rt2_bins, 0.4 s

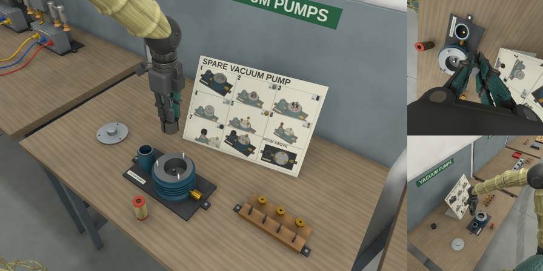R 703 -277 1108, 0 0 -100, 100 8 0, 15. Base. Camera 237 -739 1653, 58 42 -70, 60 -80 2

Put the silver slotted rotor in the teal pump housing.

0 88 81 111 128 129 116 254 128 128 128
